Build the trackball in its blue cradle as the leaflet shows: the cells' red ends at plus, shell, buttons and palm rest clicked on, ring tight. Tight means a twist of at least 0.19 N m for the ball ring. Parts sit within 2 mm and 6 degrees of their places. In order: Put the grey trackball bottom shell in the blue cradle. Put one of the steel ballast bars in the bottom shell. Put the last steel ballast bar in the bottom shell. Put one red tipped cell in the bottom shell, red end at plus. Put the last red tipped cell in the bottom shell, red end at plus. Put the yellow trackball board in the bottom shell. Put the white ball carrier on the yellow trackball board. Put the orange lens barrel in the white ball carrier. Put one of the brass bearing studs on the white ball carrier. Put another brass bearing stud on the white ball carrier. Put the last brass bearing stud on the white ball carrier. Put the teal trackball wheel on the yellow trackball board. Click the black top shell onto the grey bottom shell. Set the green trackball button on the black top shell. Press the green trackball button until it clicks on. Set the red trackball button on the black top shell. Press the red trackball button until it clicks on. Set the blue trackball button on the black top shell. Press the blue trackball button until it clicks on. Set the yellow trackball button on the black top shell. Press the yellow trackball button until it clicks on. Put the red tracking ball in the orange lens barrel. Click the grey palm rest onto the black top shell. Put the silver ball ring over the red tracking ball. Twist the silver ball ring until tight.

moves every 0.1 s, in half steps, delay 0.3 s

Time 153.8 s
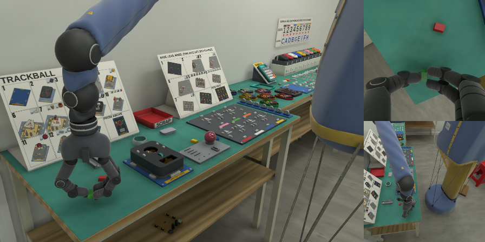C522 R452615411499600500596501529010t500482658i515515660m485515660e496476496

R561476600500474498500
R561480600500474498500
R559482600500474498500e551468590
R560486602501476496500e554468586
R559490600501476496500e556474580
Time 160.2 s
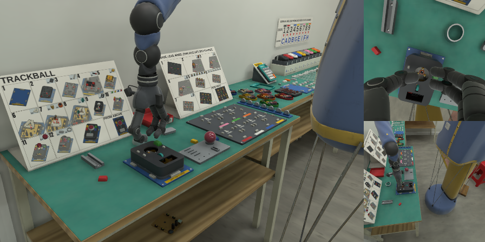C522 R474606459500600500545500589022t500477659i515521660m485522660e515458534

R430536428500456502500
R443536442500466502500
R462532461499476504500
R479526478499486504500
R492514492
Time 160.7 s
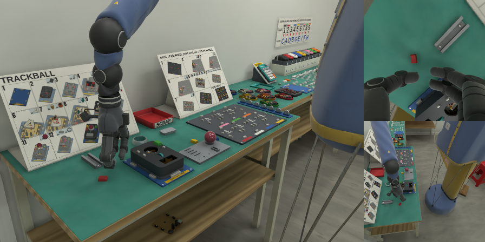C522 R453616438501600500502500600022t500477659i515521660m485522660e501464508

R499504498
hold
hold
hold
hold
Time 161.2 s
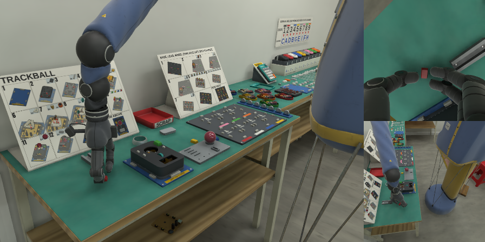C522 R448621434499600500493500600022t500477659i515521660m485522660e499467504

R502502499
R502506499
R502512499
R500516498
R500512498
hold
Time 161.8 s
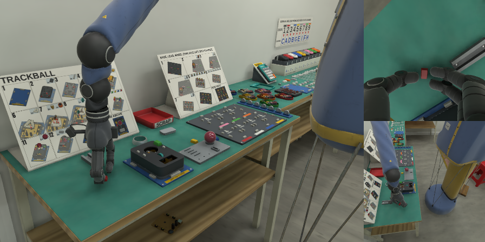C522 R448622434499600500493500600022t500477659i515521660m485522660e499468504

hold
Rt500505500i500496500m500496500
Rt500506500i500495500m500495500
Ri500495500m500495500
Rt500504500i500495500m500495500
